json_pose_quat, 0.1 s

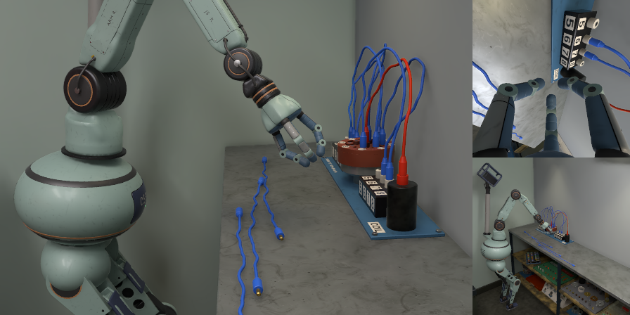R 490 -259 132, 55 -30 -78, 62 -47 62, 25, tips 0 -21 146, 18 10 146, -18 10 146. Base. Camera 331 -1387 432, 0 97 -25, 100 -1 -5
{"arm": {"position": [0.490, -0.259, 0.132], "rotation": [0.277, 0.838, 0.433, 0.183], "gripper": 0.025, "thumb": [0.000, -0.021, 0.146], "index": [0.018, 0.010, 0.146], "middle": [-0.018, 0.010, 0.146]}, "base": [0.000, 0.000, 0.000]}

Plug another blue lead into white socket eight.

{"arm": {"position": [0.472, -0.289, 0.126], "rotation": [0.247, 0.814, 0.517, 0.093], "thumb": [0.000, -0.021, 0.147], "index": [0.019, 0.010, 0.146], "middle": [-0.018, 0.011, 0.146]}}
